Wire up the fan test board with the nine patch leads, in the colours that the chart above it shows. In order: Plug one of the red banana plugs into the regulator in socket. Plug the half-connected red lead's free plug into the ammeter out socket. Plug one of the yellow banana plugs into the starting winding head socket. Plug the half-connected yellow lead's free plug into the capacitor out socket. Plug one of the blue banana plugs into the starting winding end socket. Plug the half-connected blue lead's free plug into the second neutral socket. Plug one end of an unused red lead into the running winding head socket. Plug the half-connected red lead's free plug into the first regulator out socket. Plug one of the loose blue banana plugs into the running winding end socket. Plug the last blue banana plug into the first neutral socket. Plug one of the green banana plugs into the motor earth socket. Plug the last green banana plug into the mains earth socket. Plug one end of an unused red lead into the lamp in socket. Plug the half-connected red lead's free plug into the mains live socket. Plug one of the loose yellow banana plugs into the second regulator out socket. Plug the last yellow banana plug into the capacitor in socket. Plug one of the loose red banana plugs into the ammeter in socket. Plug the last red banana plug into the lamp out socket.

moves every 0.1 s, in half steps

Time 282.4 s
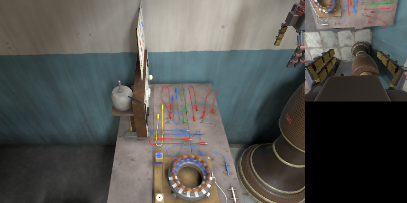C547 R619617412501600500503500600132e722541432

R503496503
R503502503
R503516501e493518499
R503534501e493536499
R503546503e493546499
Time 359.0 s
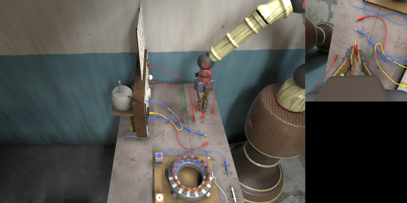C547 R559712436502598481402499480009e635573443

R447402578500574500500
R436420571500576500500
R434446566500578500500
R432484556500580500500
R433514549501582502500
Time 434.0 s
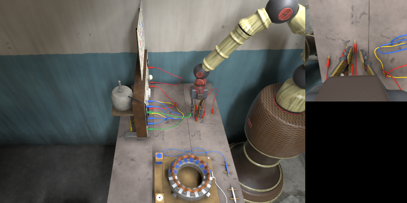C547 R556737443500598481400500502023e622586447

R500496500500500500500
hold
R502500499
R503506497
R505514496
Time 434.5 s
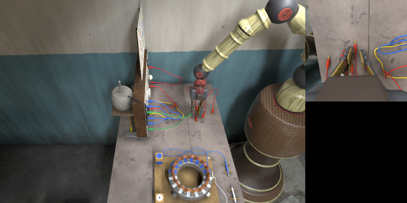C547 R556737443500598481400500502023e621586447

R505520496
R504520498
R502514499
R503506501
R503506501
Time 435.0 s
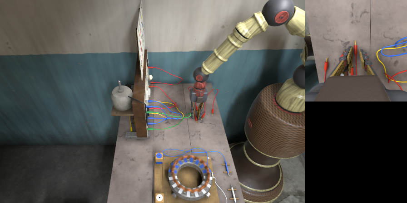C547 R556741442500598481400500502023e619589447

hold
hold
R503502501498498501477
R503500501
hold
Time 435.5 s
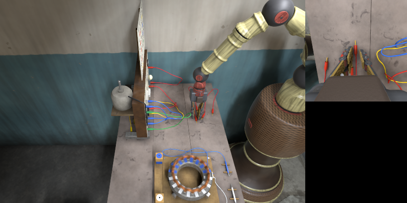C547 R556741442500598481400501501023e618589447

hold
hold
hold
hold
hold
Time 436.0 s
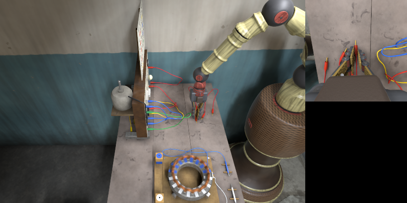C547 R556741442500598481400501501010e619589447

R502480499
R502458499501504502500
R505424502501514502500
R514400503501526502500
R517380504503544503500
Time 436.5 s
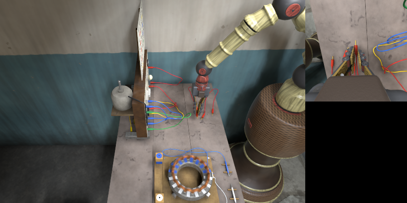C547 R557728443497598482401499511009e629580446

R519374503503560503500
R505376507505568507500
R486388512507570512500
R454410521513564521500
R431432526517558526500
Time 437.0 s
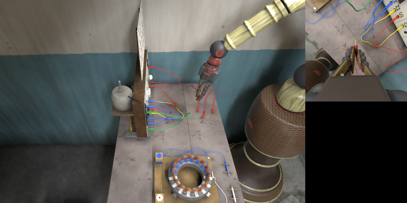C547 R555698445479598496424486564009e652566441

R412456527520548528500
R405474528525540529500
R405484526527536528500
R404486524528538525500
R405486521528542521500
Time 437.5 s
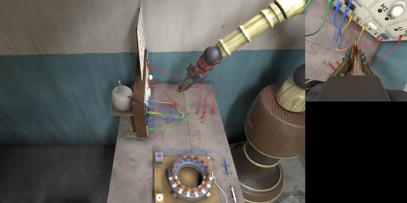C547 R530692452462588528460456581009e643571437

R412490517524550512500
R421494513521558504500
R426500509515554500500
R424510505510542498500
R431512505504526498500
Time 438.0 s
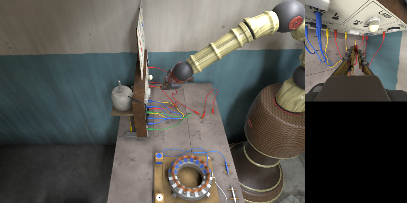C547 R508691455479580557499442581009e615588429

R448510506
R467502505
R486498503
R492496501
R496498502500500500500
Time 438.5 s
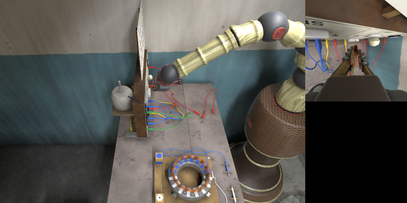C547 R499693455482579558502441581009e607594428

hold
hold
hold
R502494504500502500500
R500494504501502497500
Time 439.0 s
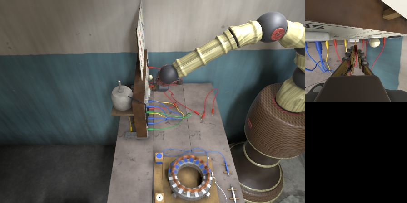C547 R498693455483579558503441581009e606595428

R493496505501502497500
R489498505
R486498503
R487496501
R494496502
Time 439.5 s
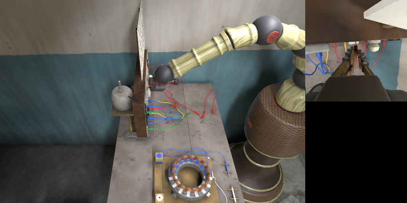C547 R495693456484579559503441581009e603598428

hold
hold
R494496502
R488496503501500502500
R482494503500500504500
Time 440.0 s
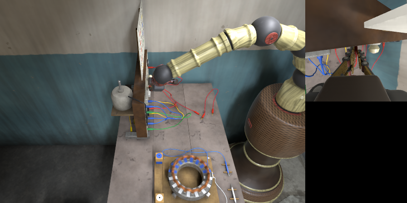C547 R493693456484579559503441581009e602599428

R482492503
R482490503501496508500
R479490502501494513500
R486488502
R486488502499496509500
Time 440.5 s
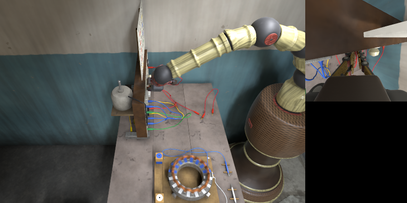C547 R491693456481579559504441580010e601600428

hold
hold
R494492502502498504513
R503496501500500500500
hold
R505496502
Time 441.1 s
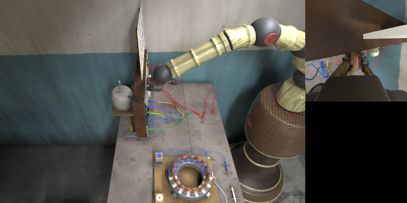C547 R491693456482579558503441581009e602599428

hold
hold
hold
R503496501
hold
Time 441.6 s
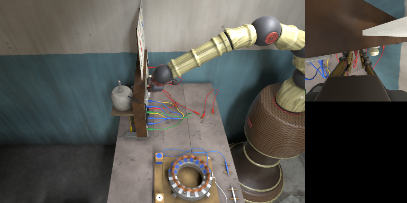C547 R491693456481579559504441581023e603598428

hold
hold
R514484492
R527472482498494501500
R548464474494476500500
R569468472488456498500
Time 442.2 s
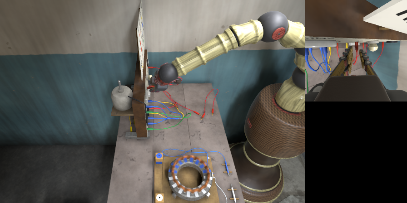C547 R496689452476580556497442582023e610591428

R581474476485442495500
R580484480482434492500
R569492485483432490500
R560496488485436489500
R553500491489440489500
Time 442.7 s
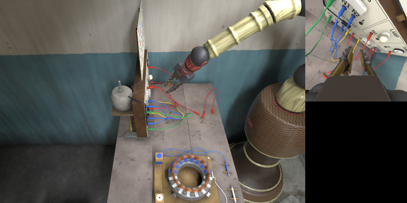C547 R514685446458587527453454575023e637573436

R550504495491444489500
R549508497490446487500
R546512501492446486500
R545520503492444486500
R545526503494442485500
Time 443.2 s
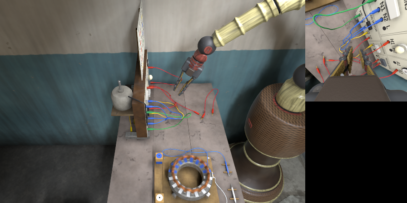C547 R528689445463593496414467540023e643569442

R548536506496436484500
R550544512498430484500
R550554516500426483500
R549560519503424481500
R549568519506424483500
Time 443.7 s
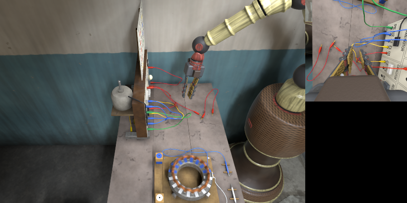C547 R541702448487597478404482480023e635574448

R547570520508424484500
R547572520509426485500
R546574518512426487500
R540584514511436489500
R532594511510452494500
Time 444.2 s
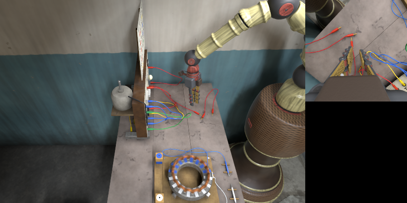C547 R553723452513598485436497423023e621584449

R520582507506472498500
R510554503
R503524501
hold
R502498499
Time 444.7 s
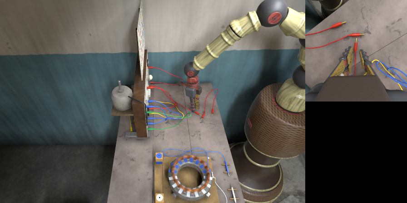C547 R555736453516598489446500416023e615590450

hold
hold
hold
hold
R500496500
hold
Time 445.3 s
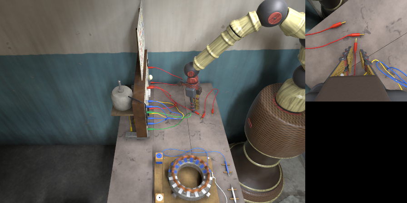C547 R555736453516598489446500416023e615591449

hold
hold
R508502499500508500500
R513508499500518500500
R513516499500518500500
R510522498500514500500
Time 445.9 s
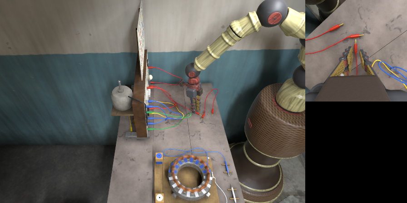C547 R556739453515598488438500421023e615591450

R508520499500508500500
R504514500
hold
R501506502500500500500
hold
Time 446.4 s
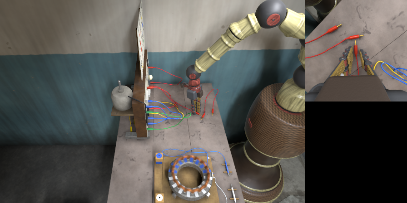C547 R557741452514598488435500424022e614592450

hold
R501504502498500501477
R501502502
hold
hold
